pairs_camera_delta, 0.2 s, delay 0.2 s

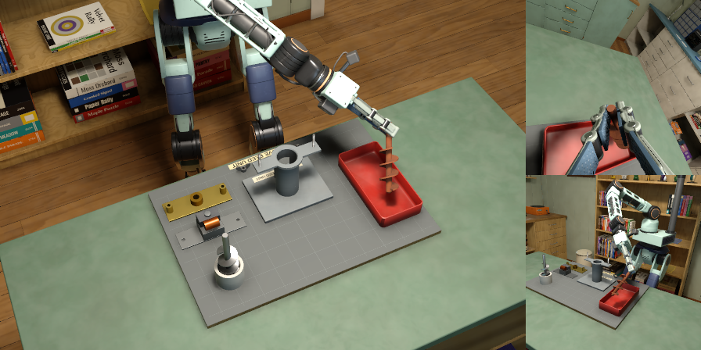R 283 -107 1654, 80 54 26, 25 10 -96, 12. Base. Camera 1388, -3 -64 -77

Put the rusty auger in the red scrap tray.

position x=-2 y=+17 z=+27 rotation rx=-5.8 ry=-8.1 rz=-2.0 grip=-12 | base forward=+0 left=+0 turn_left=+0.0
